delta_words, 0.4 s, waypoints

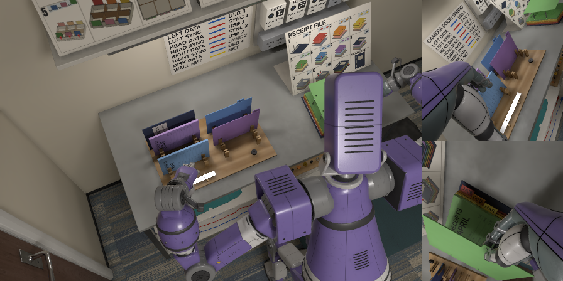R 552 1305 883, -99 8 -14, 7 100 4, 0, tips 15 41 124, 24 53 125, 6 54 125, -10 42 56. L -106 1131 417, 0 100 0, -23 0 -97, 96, tips 15 12 123, 21 -106 124, 4 -106 125, -13 -107 122. Base. Camera 1432, -3 89 46, 100 4 0

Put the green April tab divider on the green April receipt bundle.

R left 2 down 10 near 2 tipnear 1 ccw 1 tipleft 1t502515494i498493497m499494497r500499500 L near 1 ccw 1 B500500500
